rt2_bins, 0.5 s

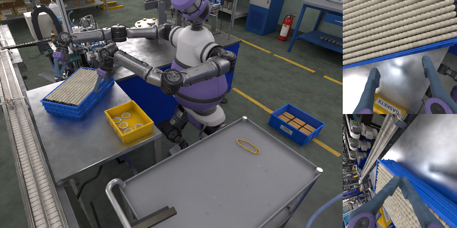R 783 -263 1048, 49 53 -70, -53 -45 -72, 0. L 617 -60 1040, 26 -31 -91, -76 -65 0, 100. Camera 886 1001 1699, -43 -64 -64, -83 56 0

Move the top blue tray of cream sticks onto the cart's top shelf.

0 128 128 128 128 128 128 255 129 125 127 129 128 128 0
